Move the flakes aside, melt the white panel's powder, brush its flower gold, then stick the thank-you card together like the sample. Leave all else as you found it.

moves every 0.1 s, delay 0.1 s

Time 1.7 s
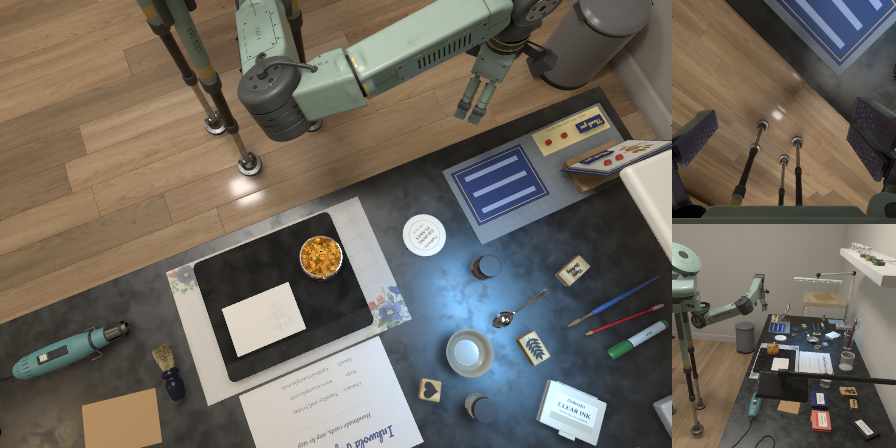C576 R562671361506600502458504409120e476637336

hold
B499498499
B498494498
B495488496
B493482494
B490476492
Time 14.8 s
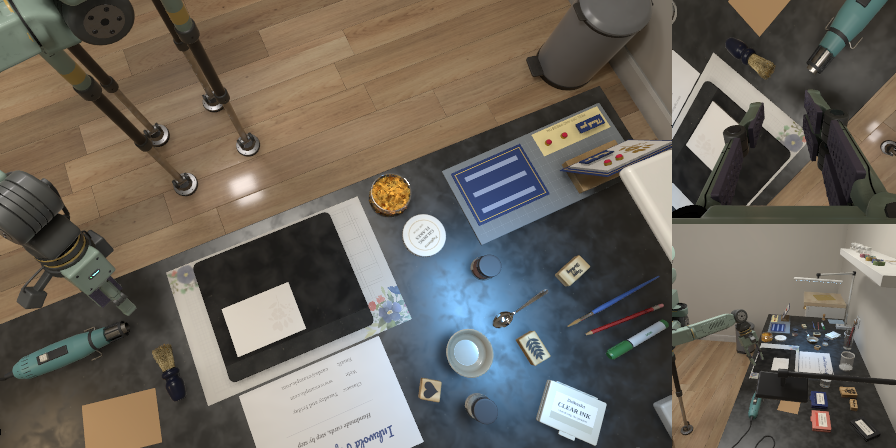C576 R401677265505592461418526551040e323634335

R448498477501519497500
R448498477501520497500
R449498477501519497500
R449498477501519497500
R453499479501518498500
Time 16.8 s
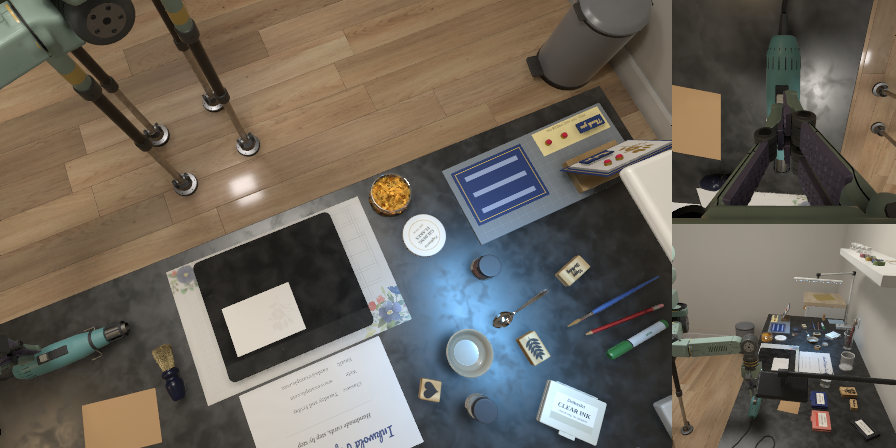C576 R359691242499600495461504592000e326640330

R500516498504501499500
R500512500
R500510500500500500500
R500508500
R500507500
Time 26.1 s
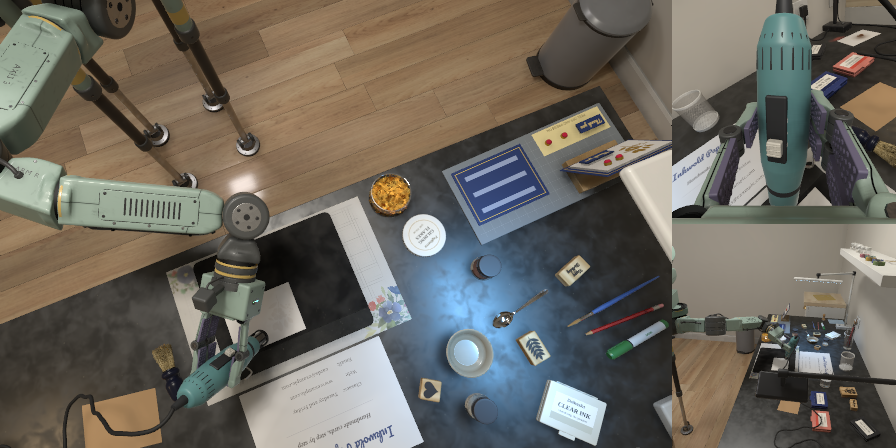C576 R451671239481531407407524526045e376628306

hold
hold
hold
hold
R501500500
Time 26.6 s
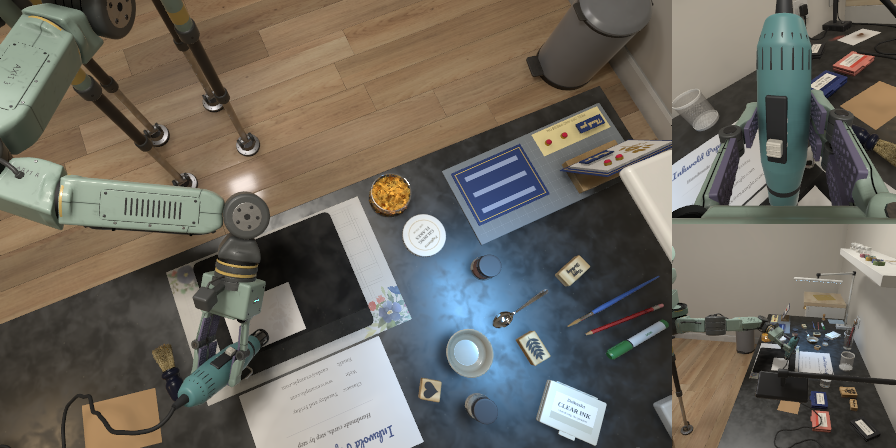C576 R451671239481531407407524527045e376628306

hold
R501499501
hold
hold
hold
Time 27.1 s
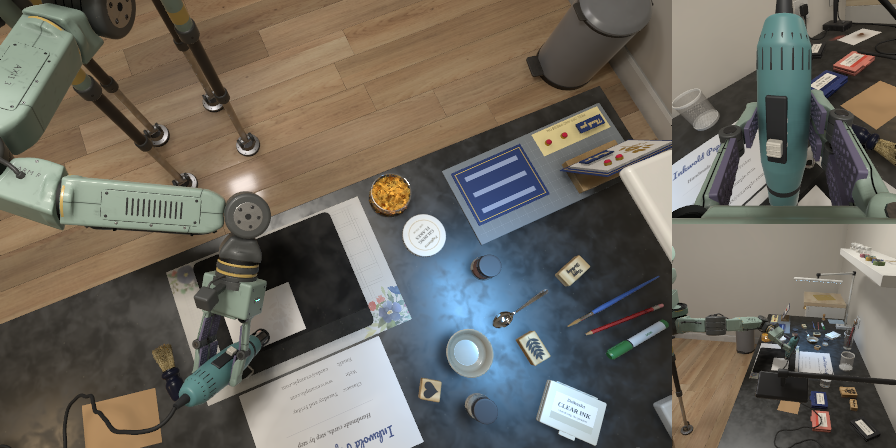C576 R451671239481531407407524527045e376628306

hold
R501500501
hold
hold
R500499500
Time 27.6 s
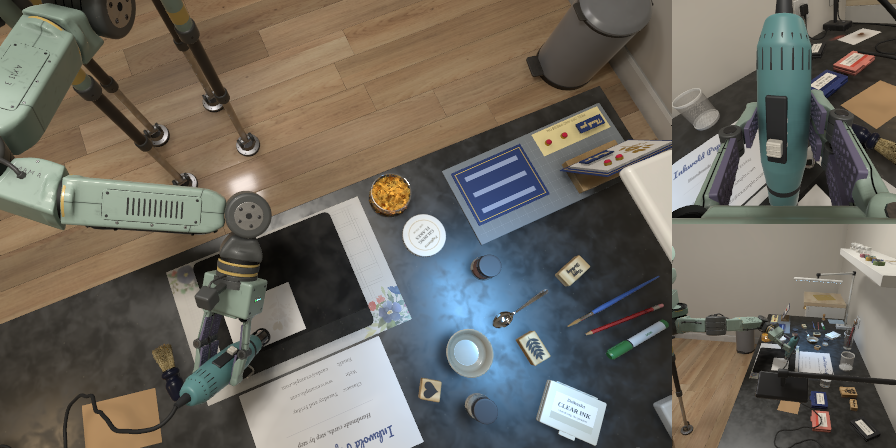C576 R452671240481531407407524527045e376628306

hold
R501499501
hold
hold
hold
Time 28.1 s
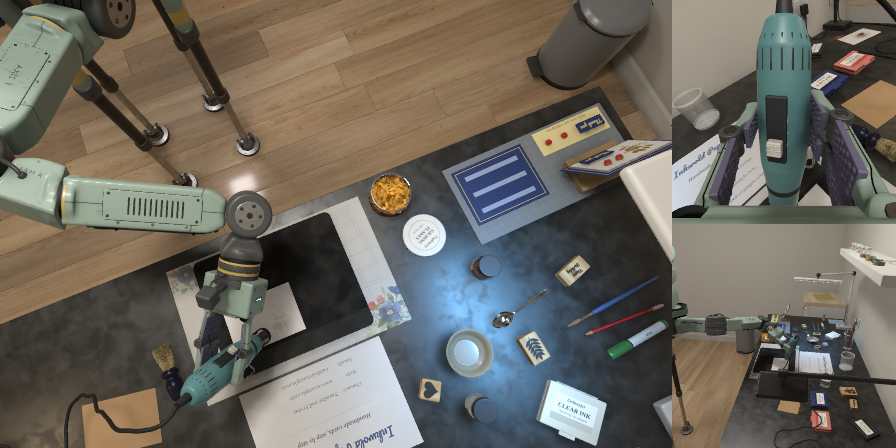C576 R452671240481531407407524527045e377628306

R501499501
hold
hold
hold
hold
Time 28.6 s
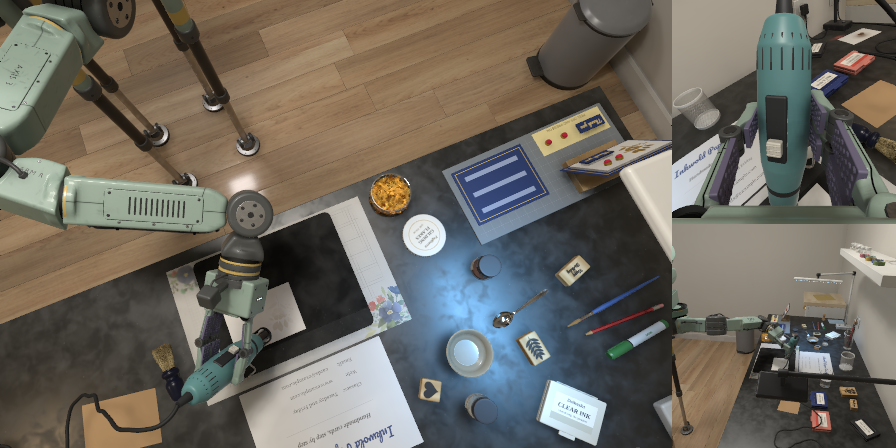C576 R452671240481531407407524527045e377628306

R501499501
hold
R501499501
R501499501
R502499502
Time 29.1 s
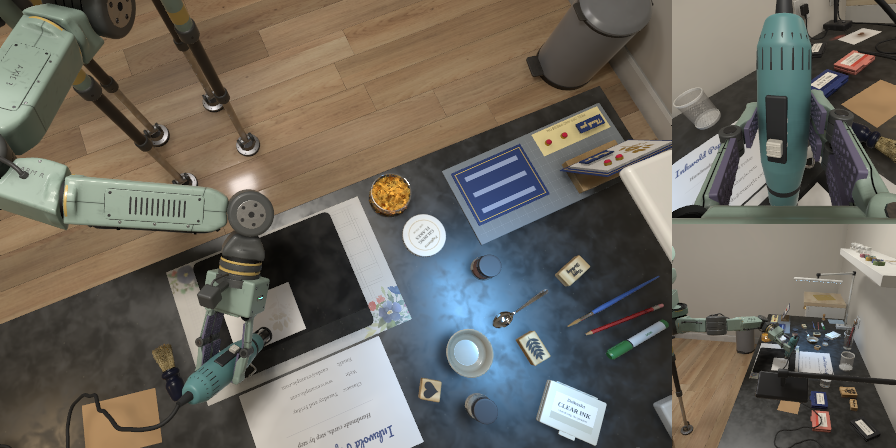C576 R452671240481531407407524527045e377628306

R502500502
R502500502
R502499501
R503499502
hold
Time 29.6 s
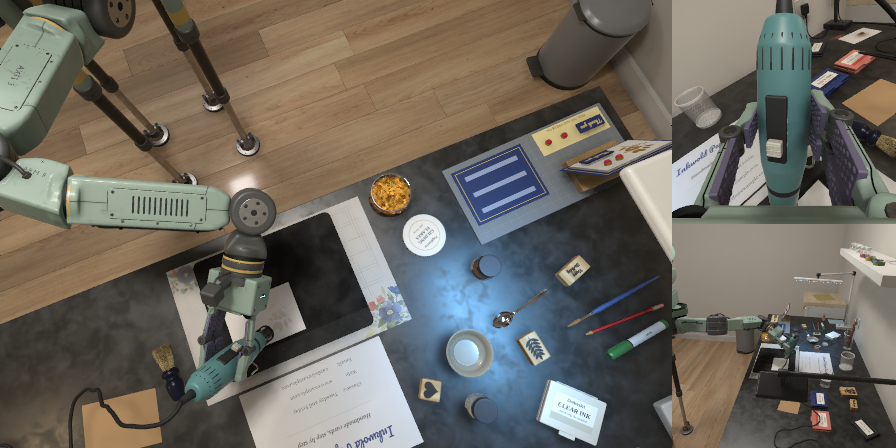C576 R453671241481531407407524527045e378628306

R502499502
R502499501
R502499502
R502499502
hold
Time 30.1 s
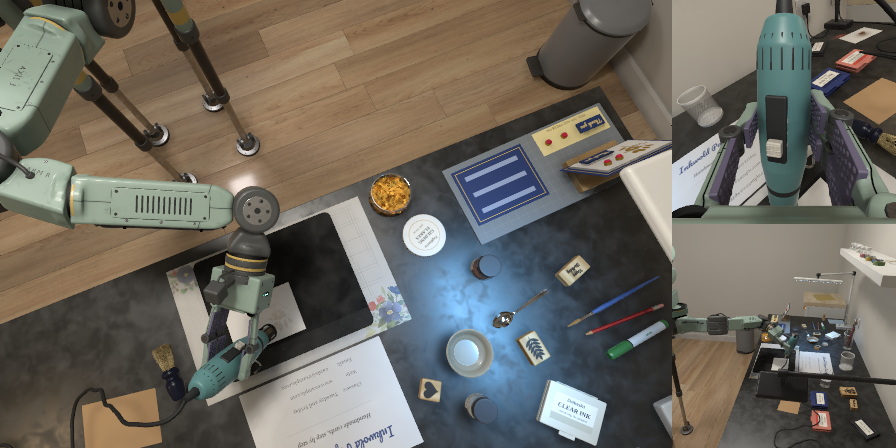C576 R454671242481531407407524527045e379628306

R501499502
R501500502
R502499503
hold
R501499503
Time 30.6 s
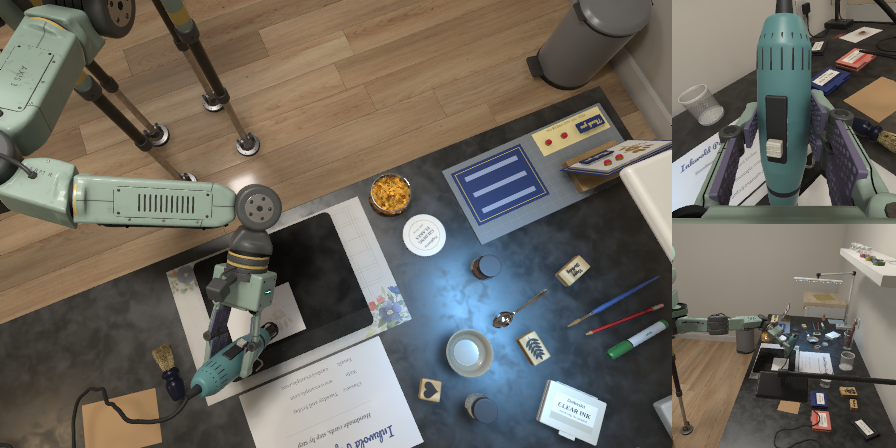C576 R455671243481531407407524527045e380628306

R501499503
hold
R501499501
hold
hold
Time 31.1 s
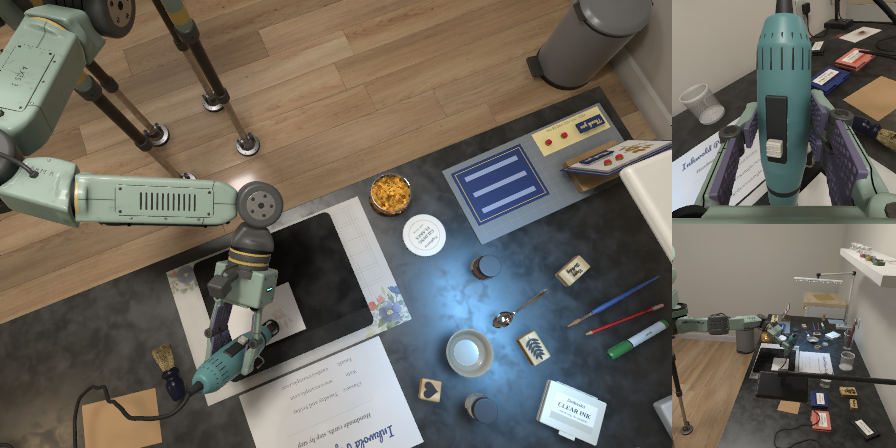C576 R456671244481531407407524527045e380628305

hold
R500500502
R501500503
R501499503
R501499502
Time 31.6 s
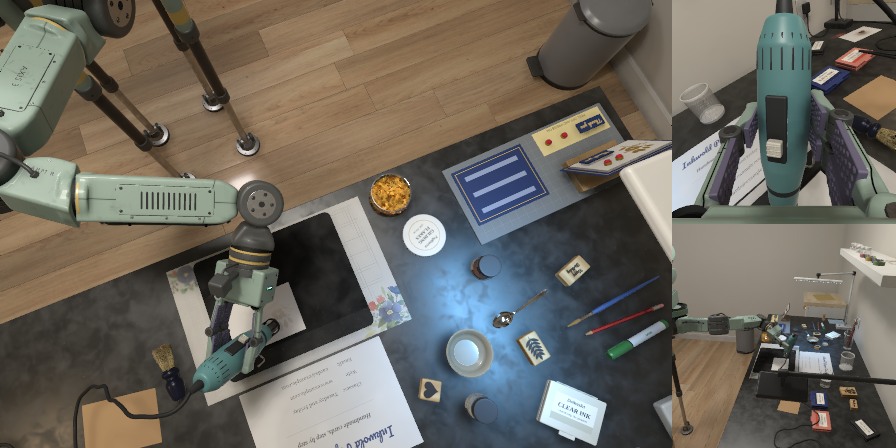C576 R456671244481531407407524527045e380629305

R501499502
R501499503
R500499503
R499499503
R498499503
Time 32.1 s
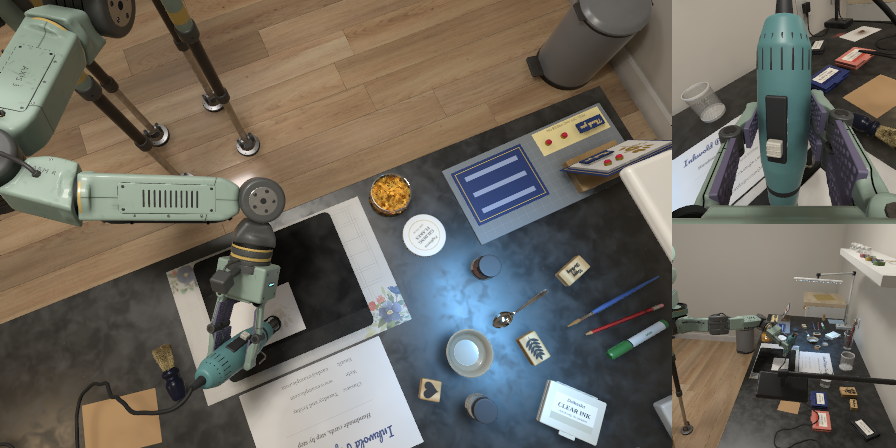C576 R456671246482531407407524526045e380628305

R497499503
R497499502
R498499502
R498499502
R498499503
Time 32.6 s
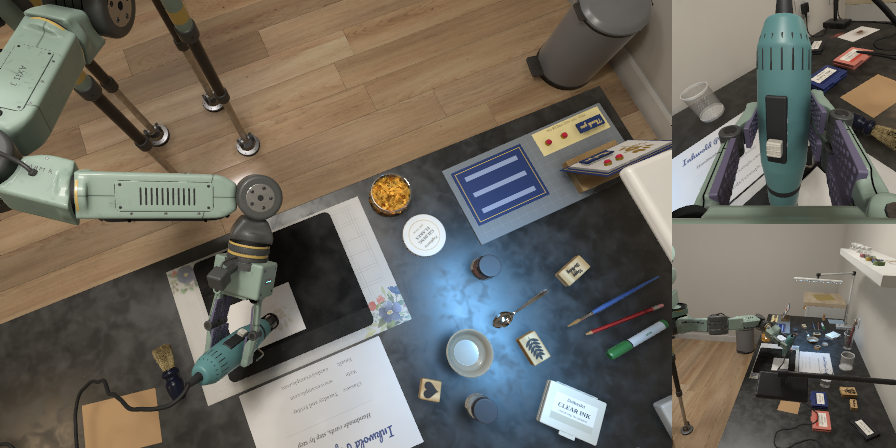C576 R455671247481531407407524526045e379628306

R497499502
R497499502
R497499502
R498499503
R498500503
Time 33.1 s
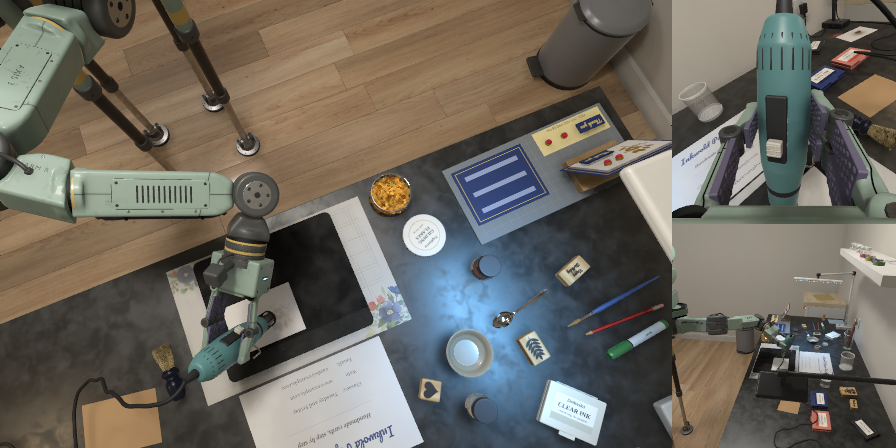C576 R454671248481531407407524527045e378628306

R498500502
R498499502
R498499502
R498499502
R498499502
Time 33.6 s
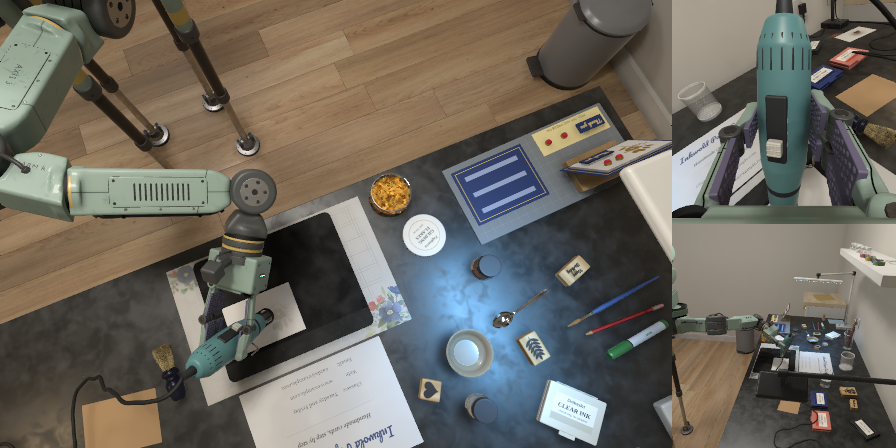C576 R453671249482531407407524526045e377628306

R497499502
R497499502
hold
R498499501
R497500502
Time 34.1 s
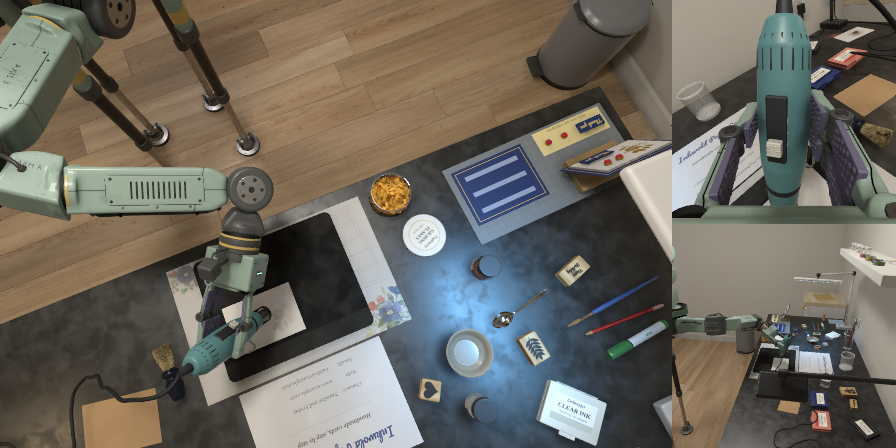C576 R452671250482531407407524526045e376628306

R497500502
R498499502
R498499502
hold
hold
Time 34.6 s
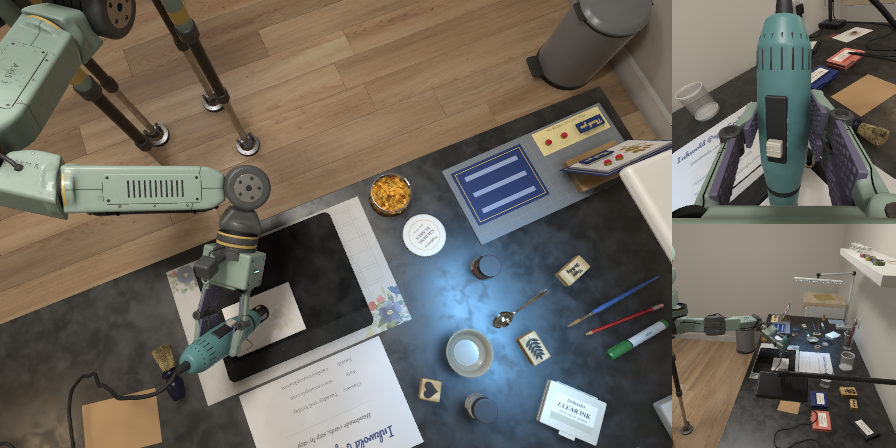C576 R450671250481531407407524527045e375627307

R499499500
hold
R499499500
R499499500
hold
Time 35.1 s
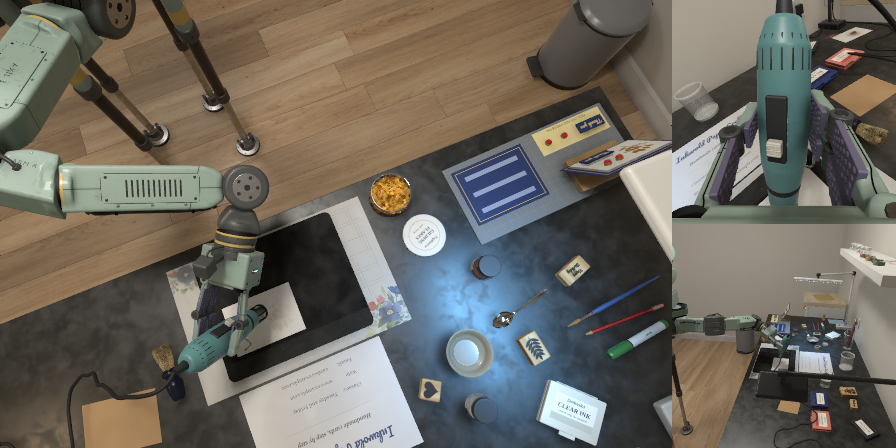C576 R450671251481531407407524527045e374627307

R499500499
R499500498
R498499497
R498499497
R498499497
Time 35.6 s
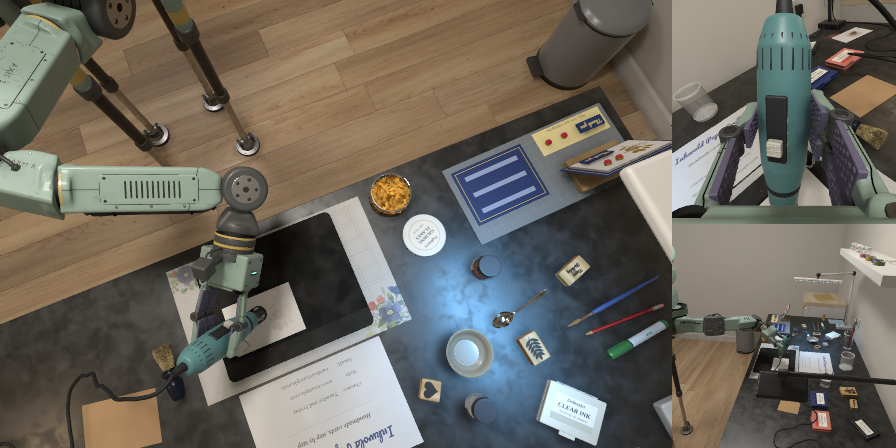C576 R449671250481531407407524527045e374627307

R499500497
R499499497
R499499497
R499499496
R499499496
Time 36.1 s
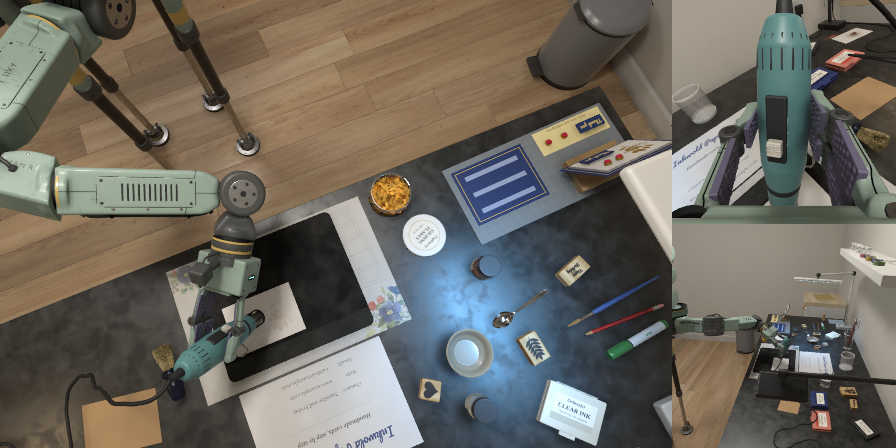C576 R449671248481531407407524527045e373627307

R498499496
R498499497
R499499497
R499500497
R499500497
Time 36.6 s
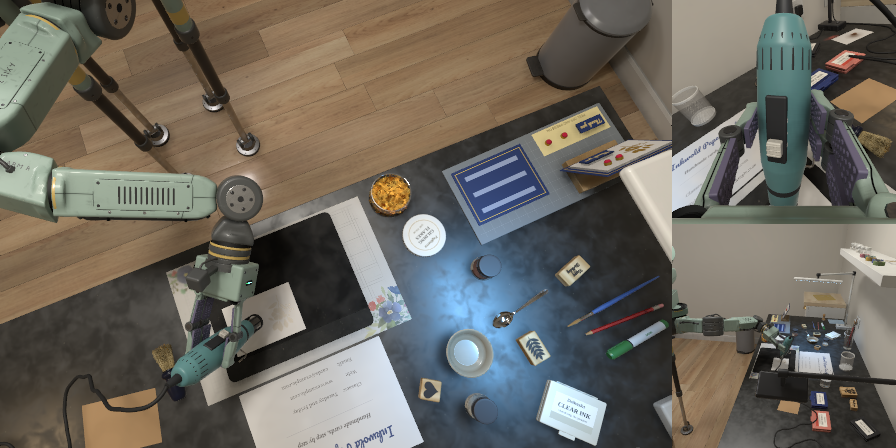C576 R448671246481531407407524527045e372627307

hold
hold
hold
hold
hold
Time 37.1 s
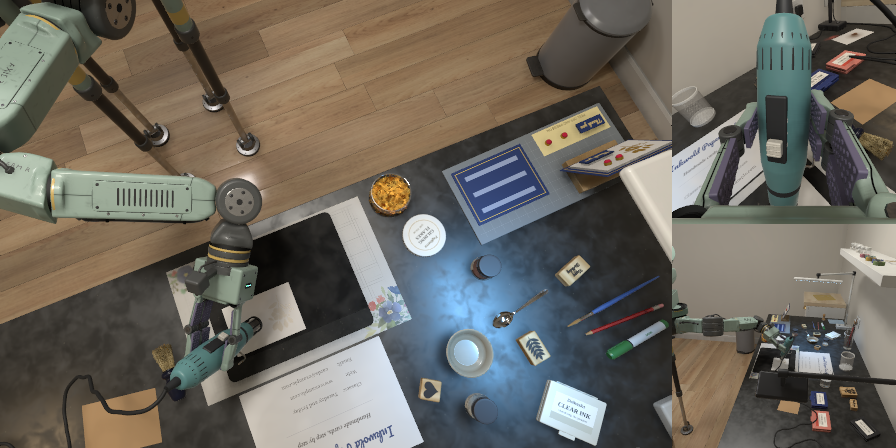C576 R448671245481531407407524527045e372628307

R501498501
hold
hold
hold
R485499498502501498500e487494505
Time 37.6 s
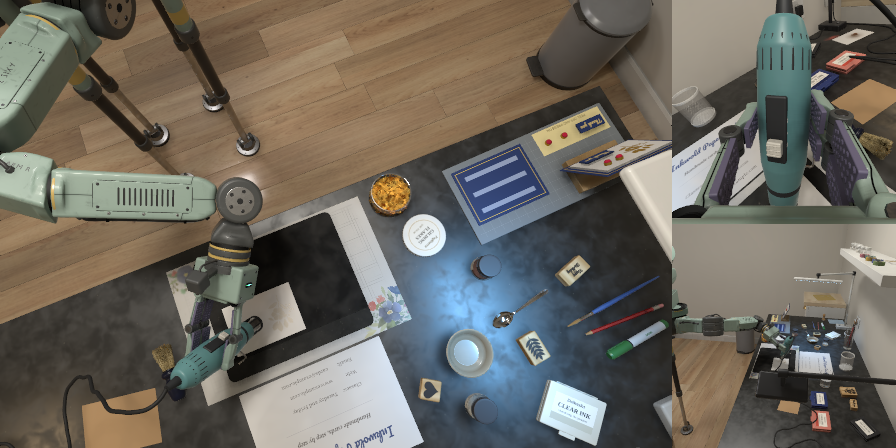C576 R448671245481531407407524527045e372628307

R469498497504503497500
R454496496505504495500
R447496495506504494500
R443496495507505494500
R442496495507505494500
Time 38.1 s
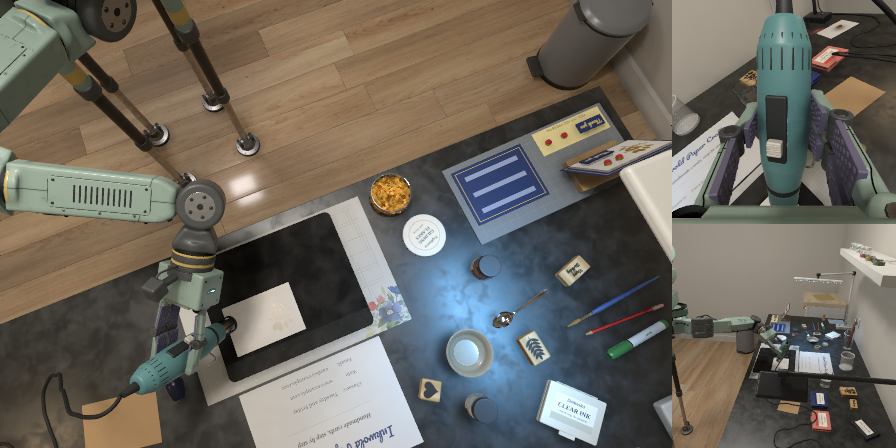C576 R432670244480539410410528532045e357626312

R443498495508506493500e455499527
R444501496508506493500e459501528
R444506497509507492500e462504528
R446512498511508490500
R450517499512509489500
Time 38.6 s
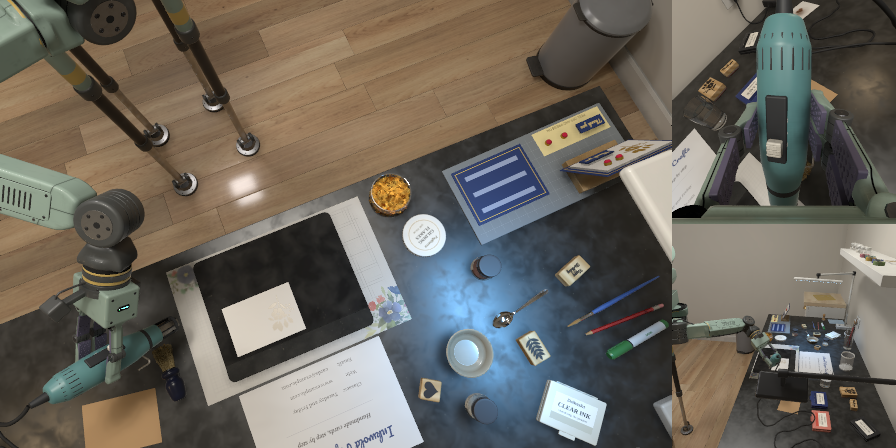C576 R402671241477555419418534546045e334626326

R454521500513509489500
R458523501513509489500
R462524502513509489500
R465525502512509489500
R465527502513509488500
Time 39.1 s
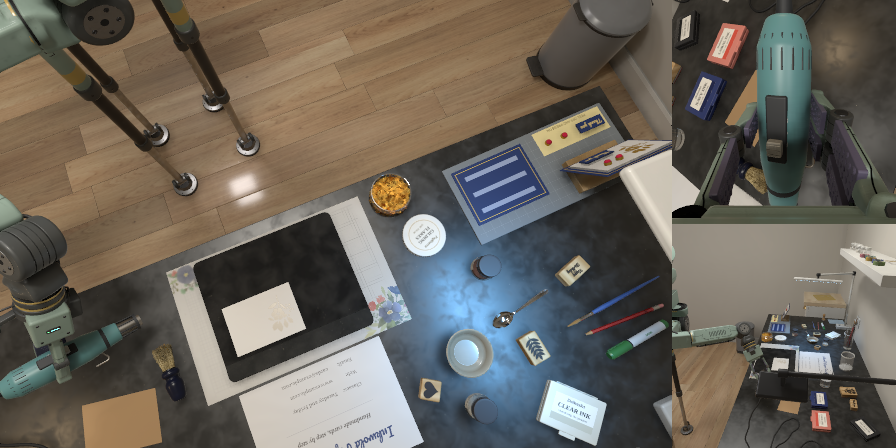C576 R379682241479576438434536566045e321635336

R467527502513509488500
R470527502513509489500
R478530502513509489500
R487532502512509489500
R495530502510507491500
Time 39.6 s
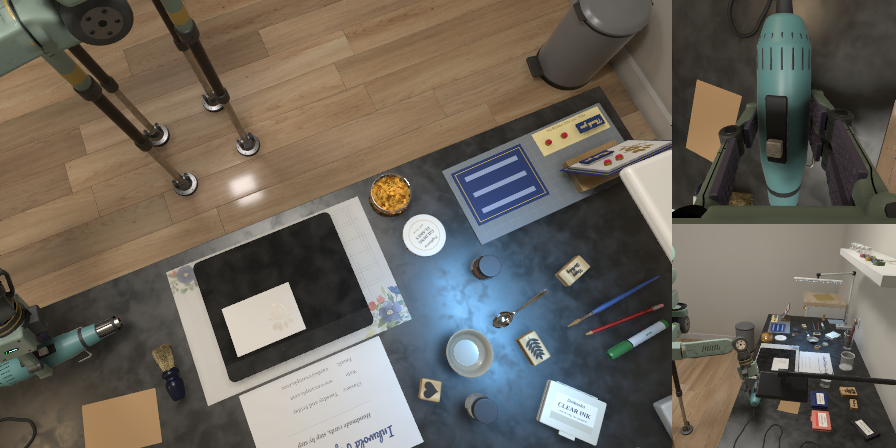C576 R362698242490592463455529584045e317647339

R499525501507505494500
R501518500504503496500
R500512500
R500506501
R500502501500500500517
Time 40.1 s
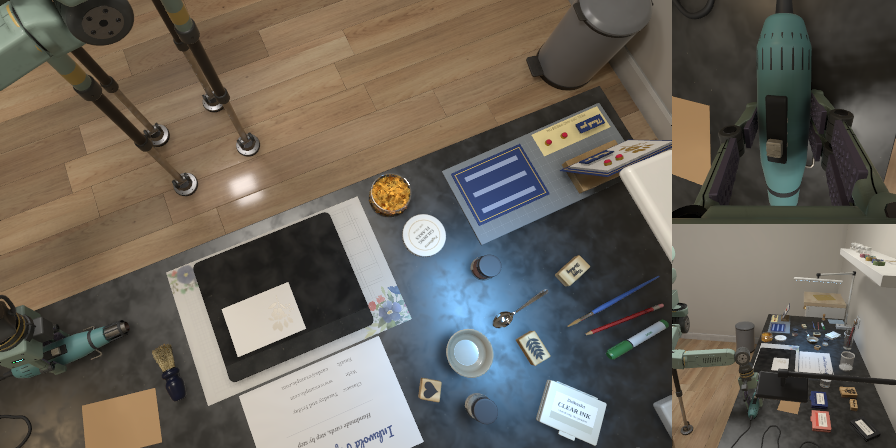C576 R362709242496596472463524590045e318652338

hold
hold
hold
hold
hold
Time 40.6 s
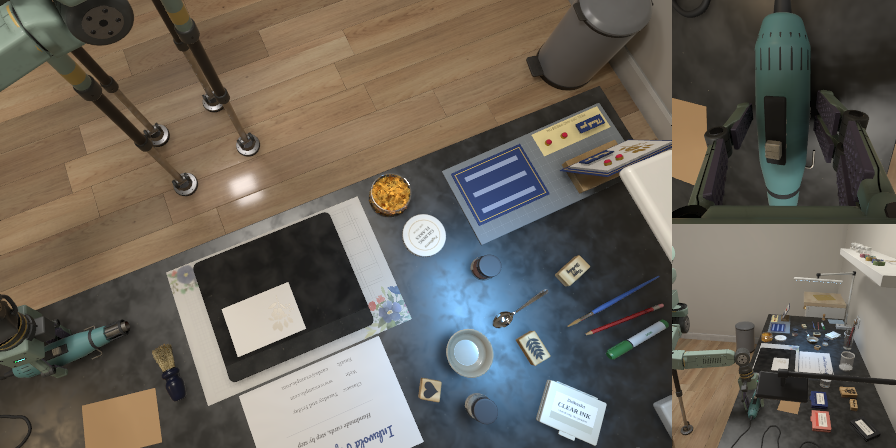C576 R362709243496596472463524590063e318652338

hold
hold
R500491502
R501481505501500500500
R502472506504500499500
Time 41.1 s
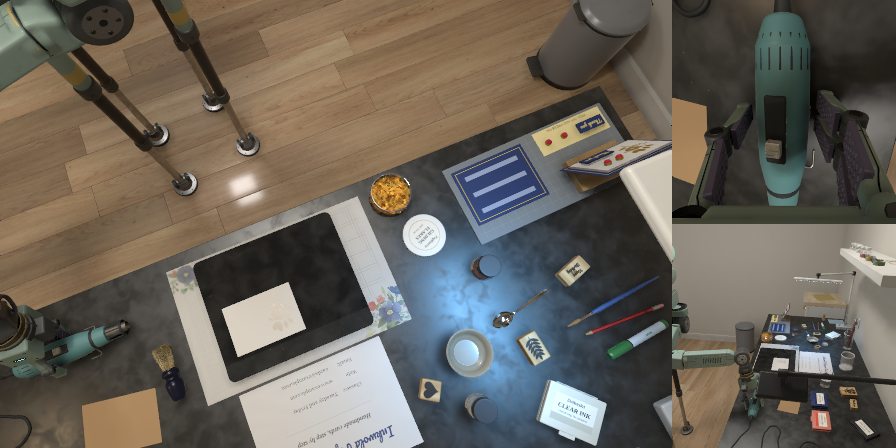C576 R362708243496596472463524590063e318651338

R504472504508499499500
R505475500512499499500
R506482498515499498478
R506486497515499498500
R506490498513499498500
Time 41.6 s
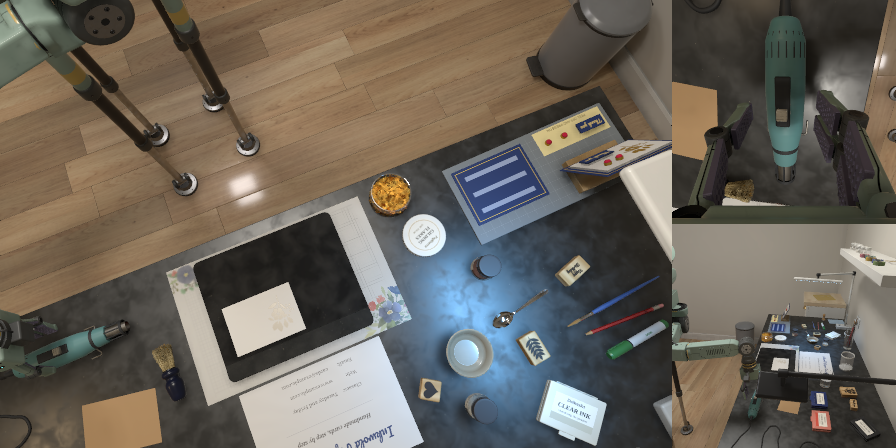C576 R363695244498599488462511592062e323644332

R504494499508500499500
R501498499503500500500
hold
hold
hold
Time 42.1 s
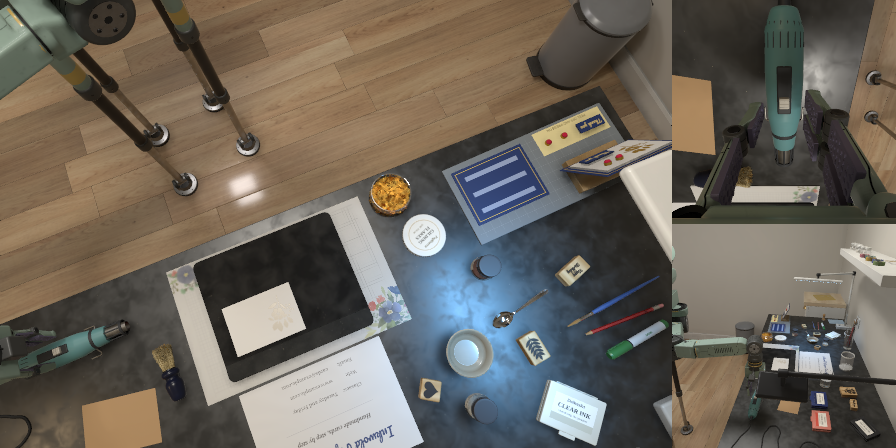C576 R365693244500600500462500592041e330642326

hold
hold
R500502501500500500460
R500504501
R500506501
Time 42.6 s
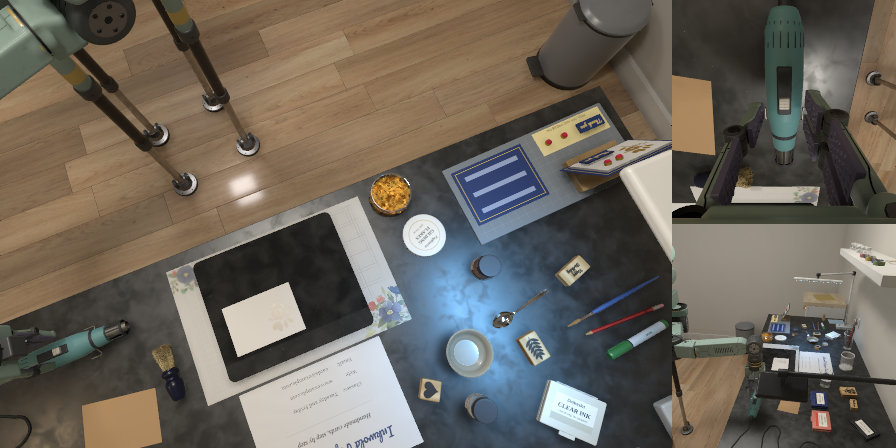C576 R365693244500600500462500592041e329642326

R500506501
R500505501
R500505500
R500505500
R500505501500499500500
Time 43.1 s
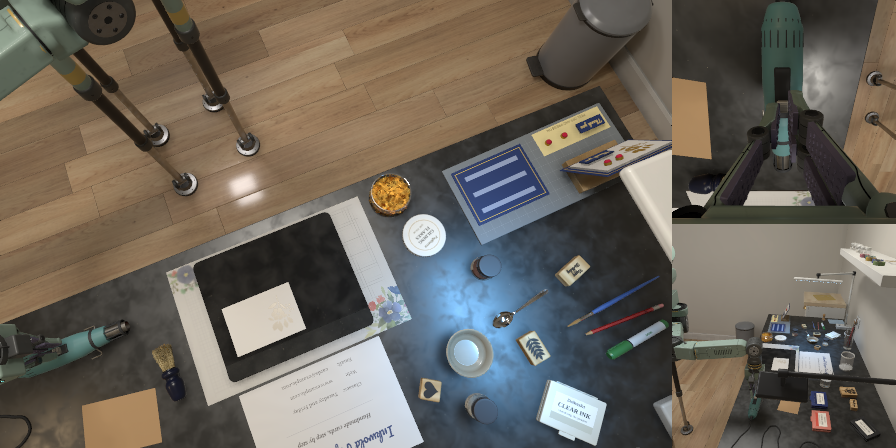C576 R365696244500600500462500592004e329643326

R500506501
R500507500
R500508500
R500508500
R497509499
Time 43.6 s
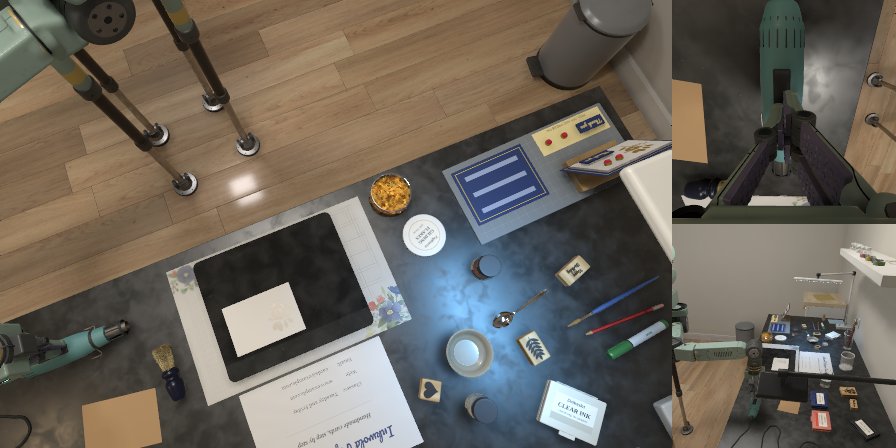C576 R365698244500600500461500592000e329644327

R493509497
R489509495
R489509495
R490509496
R490509496
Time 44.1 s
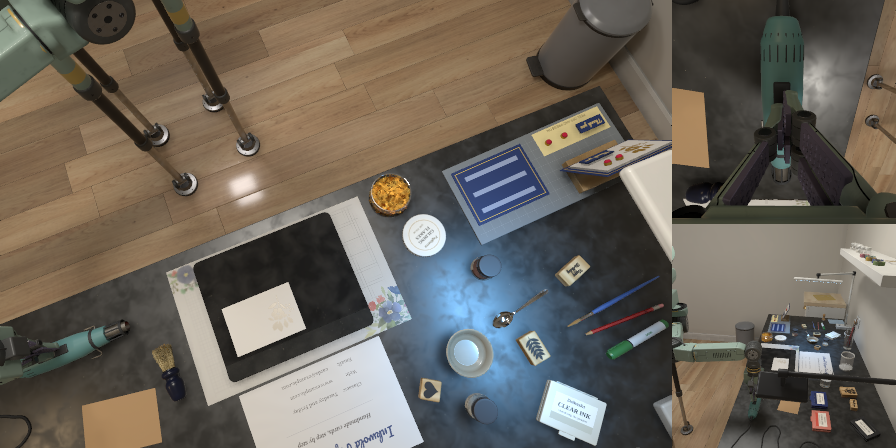C576 R362698243500600500461500592000e329645327

hold
hold
hold
R500498499500500500538
R503488499500498501500
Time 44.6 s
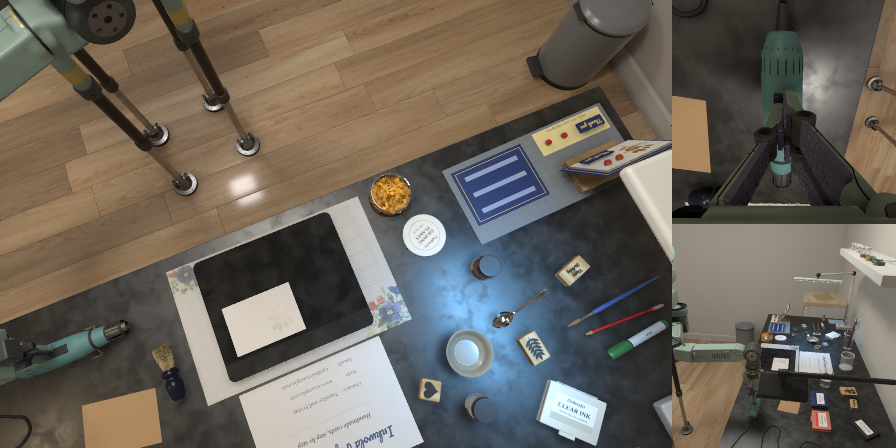C576 R359698242500600500461500592000e329645327

R513480498498492501500
R523476499497485501500
R526482498497482501500
R525487498497482502500
R524492498497482501500
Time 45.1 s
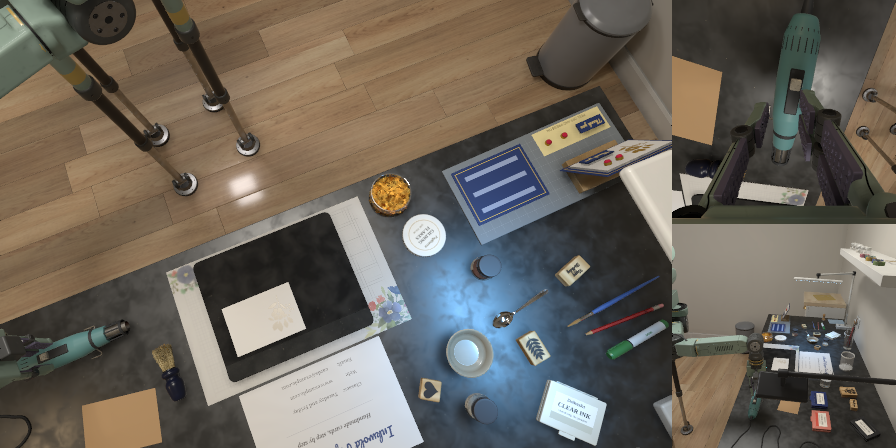C576 R367690241499600496445503584035e331640325

R523494498496482501500
R522497498496482501500
R521498498496481501500
R521499498497481501500
R521500498497482501500
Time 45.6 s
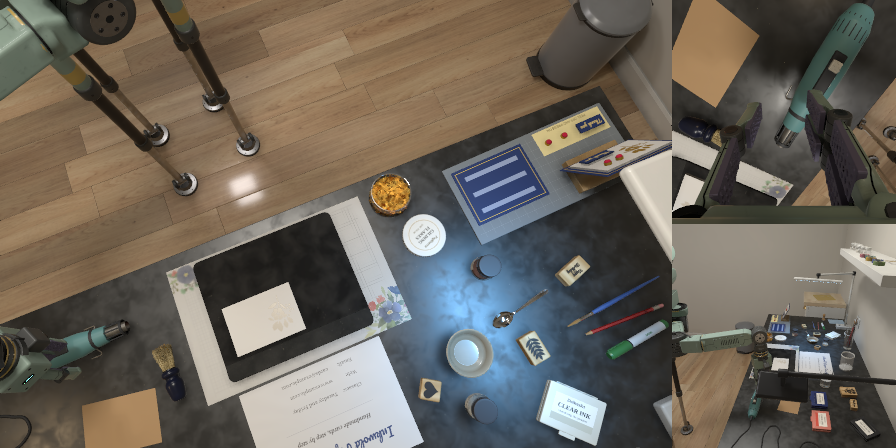C576 R379687240499599489421506561044e333638323

R521500498496482501500
R521500498496481501500
R521500498496481502500
R521500498496482502500
R520500499497482501500
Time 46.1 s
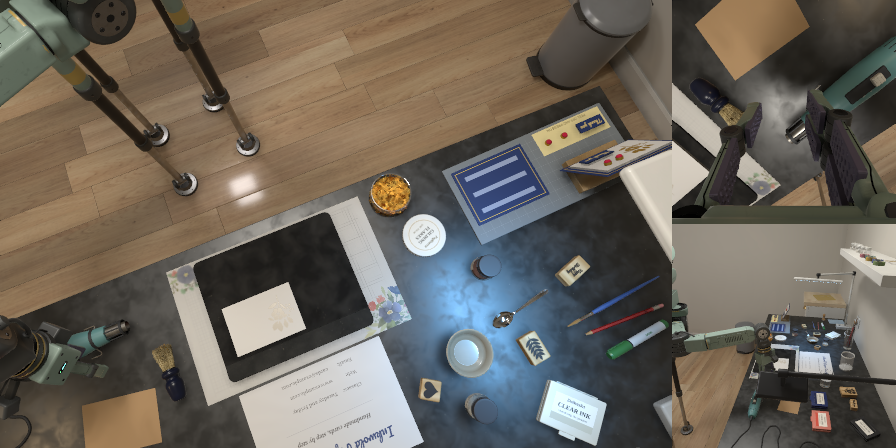C576 R390687239501598483405506531044e336639321

R521499499497482501500
R520500498497482501500
R521500498496482501500
R520500498496482501500
R521499499496482501500
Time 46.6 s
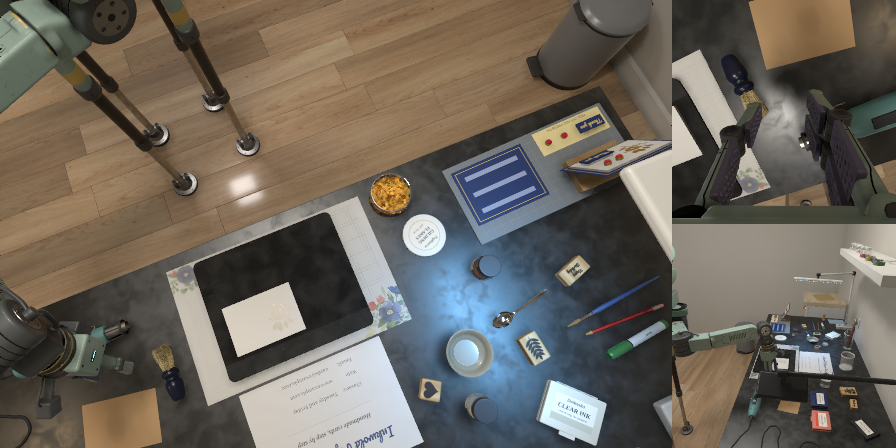C576 R400687238505597478400505498044e338640319

R520499498497482501500
R520499498497482501500
R520500498496482501500
R520500499496483501500
R512500499498490501500
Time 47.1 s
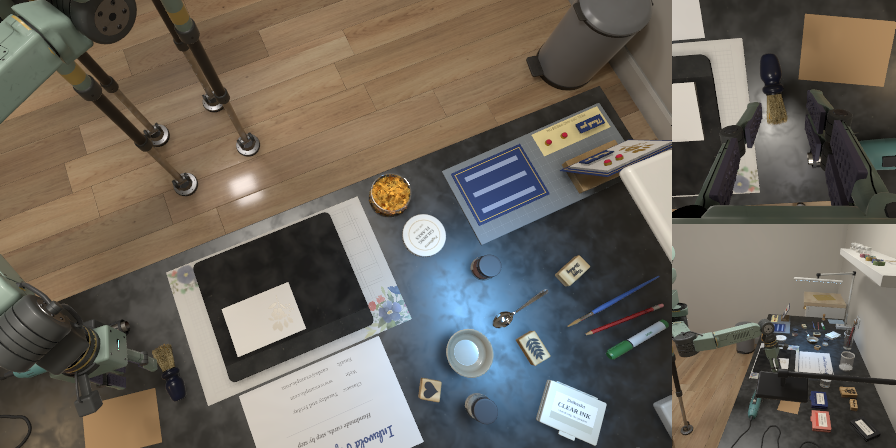C576 R411686237511596474406501466044e342640317

hold
R500500500
hold
R500502500
R501511498500499500500
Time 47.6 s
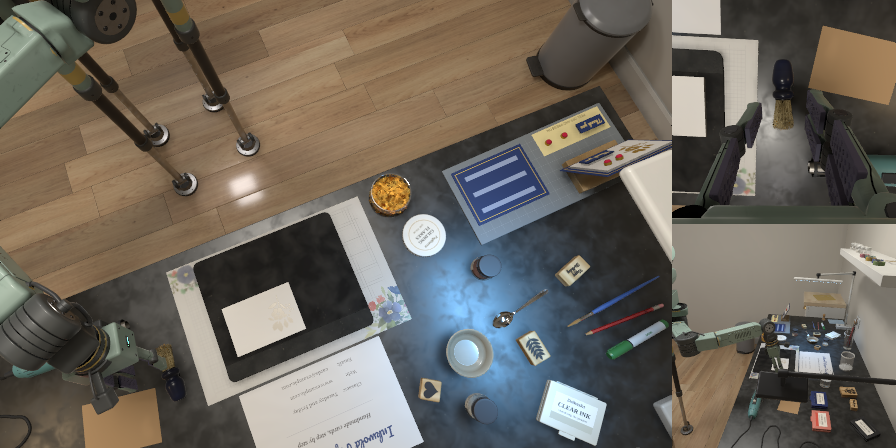C576 R414686237512596473409500458044e343641316

R502523495
R504535491
R504540490500499500500
R504536491
R503528493
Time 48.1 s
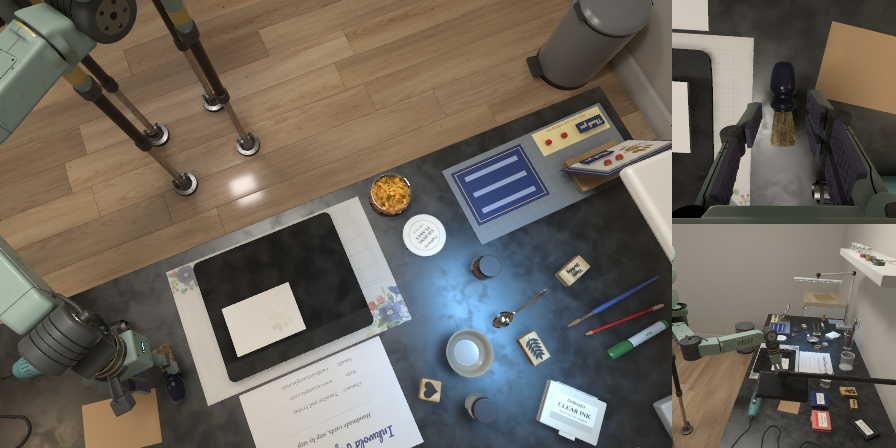C576 R416699234512596474410500456044e345647314

R503521495
R502517496
R501510497
R500504499
hold
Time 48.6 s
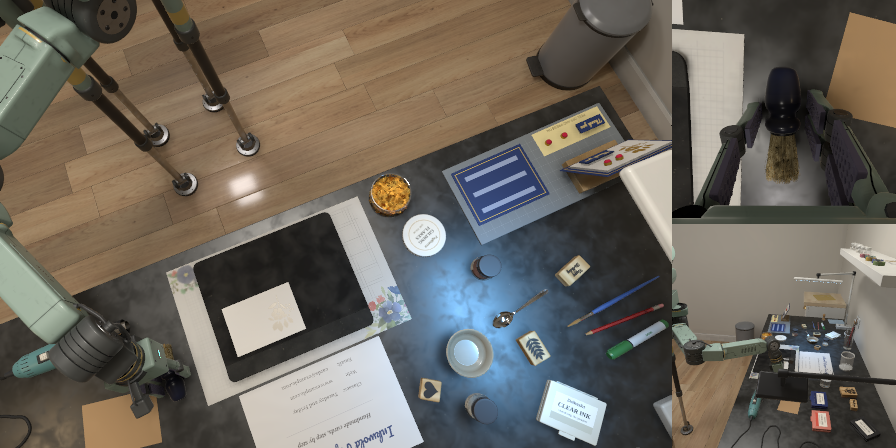C576 R417710231513596474410500456044e347653313

R500500500500500500478
hold
hold
hold
hold
